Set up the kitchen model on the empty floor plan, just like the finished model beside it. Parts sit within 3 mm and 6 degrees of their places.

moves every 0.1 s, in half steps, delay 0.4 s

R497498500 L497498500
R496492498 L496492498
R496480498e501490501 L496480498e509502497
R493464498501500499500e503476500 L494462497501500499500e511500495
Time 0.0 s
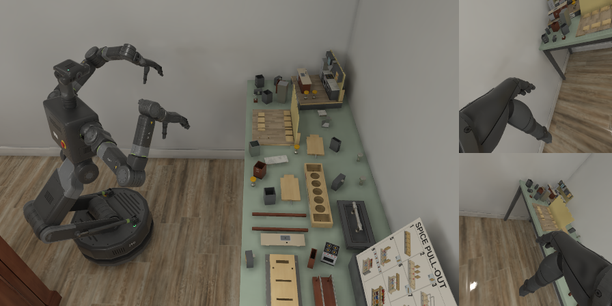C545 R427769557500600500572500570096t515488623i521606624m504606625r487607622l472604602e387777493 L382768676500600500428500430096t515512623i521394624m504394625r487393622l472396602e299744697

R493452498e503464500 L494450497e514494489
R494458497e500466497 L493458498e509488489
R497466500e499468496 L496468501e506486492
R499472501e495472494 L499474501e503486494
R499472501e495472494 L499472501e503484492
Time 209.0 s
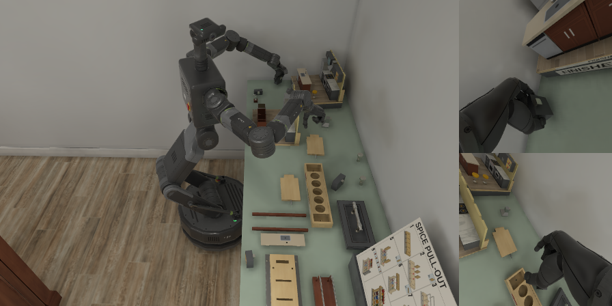C545 R592770567500600500588500548034t515513624i515580625m506544574r490540566l478539560e527729490 L574824757482597518427500432027t515483624i515425625m507457564r490459557l478459552e494741733

L499538493
L497530500
L499516501
L499506501
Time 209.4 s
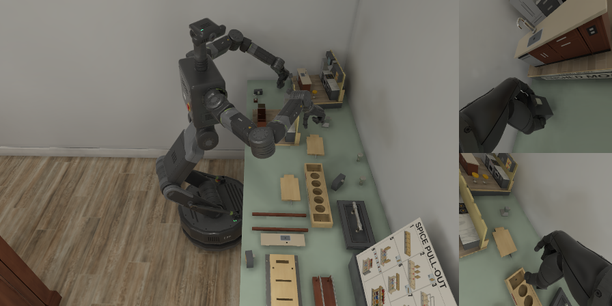C545 R592771567500600500588500548034t515513624i515580625m506544574r490540566l478539560e527729490 L577823740481597517432500427027t515483624i515425625m507456563r490458557l478458551e499740728

hold
hold
hold
Lt500490499i501510499
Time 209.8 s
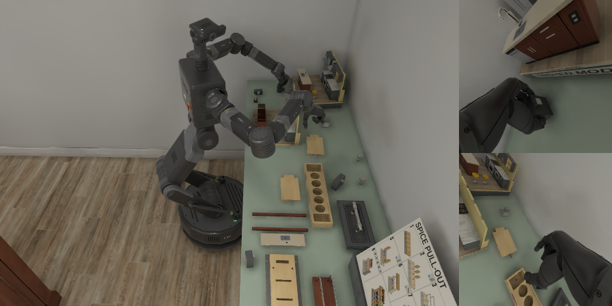C545 R592770567500600500588500548034t515513624i515580625m506544574r490540566l478539560e527729490 L577830739481597517432499426028t515483624i515425625m507455562r490457556l478458551e501744727

Lt501500500i500500501
L497498500t500501500i500499500
Lt500501500i500499500
L497496503t500502500i500498499
L497490503t500503500i500498500
L499474501t500505500i500495500m500501505r500502504l501502502e496480504
L497458500m500502507r500501503l500501503e497470506
L497444500m500502508r500502507l500502506
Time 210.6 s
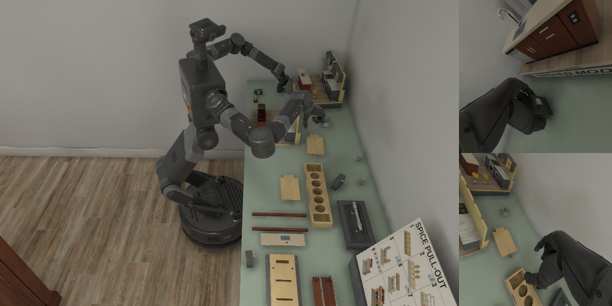C545 R592771567500600500588500548034t515513624i515580625m506544574r490540566l478539560e527729490 L577830739481597517432499427031t515485624i514422626m507455562r490457556l478458551e501744727

L497442500500506500500m500500506r500501505
L499458499500524500500m500499504r500500504l500500503
L497480500503546500500t500497500i500502500m500499503r500500503l501500503
L497494497504560502500t500494500i501505500l501500502
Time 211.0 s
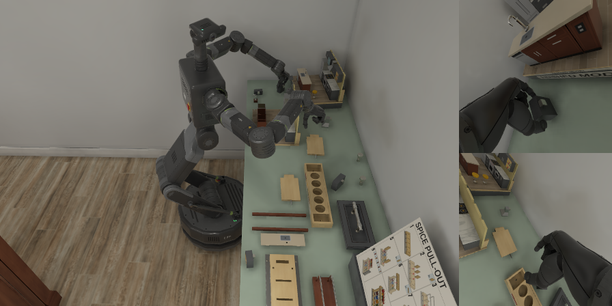C545 R592771567500600500588500548034t515513624i515580625m506544574r490540566l478539560e527729490 L577824739481597517432499426037t515489624i514418625m507457568r490458559l478460554e500741728

L496498498504566502500t500498500i500502500r500501502e460490527
L496498498504568502500t501495500i501505500
L496498498503568500500t500501500i500499500
L494498497503568500500t500501500
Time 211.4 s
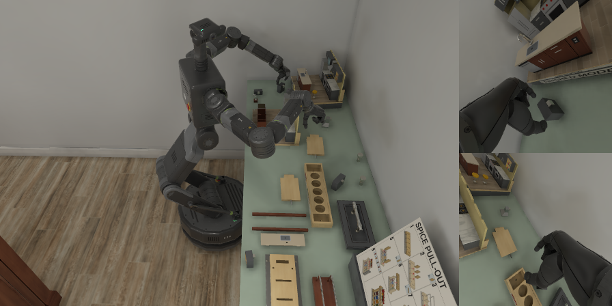C545 R592771567500600500588500548034t515513624i515580625m506544574r490540566l478539560e527729490 L577818739484596521419500442036t515489624i514418625m507456574r490459565l478461559e496736731

L494498500503568500500e461504520
L496500498503564500500e468512516
L496500498504564499500
L494500500503558497500
